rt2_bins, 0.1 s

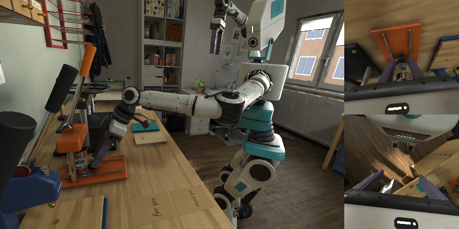R 305 2 1301, 0 0 -100, 0 100 0, 128. L 501 714 903, 36 36 -86, -71 71 0, 46. Camera 58 1050 1253, 41 -85 -32, -89 -45 6

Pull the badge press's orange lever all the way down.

0 128 128 128 128 128 128 0 125 125 144 131 125 128 243
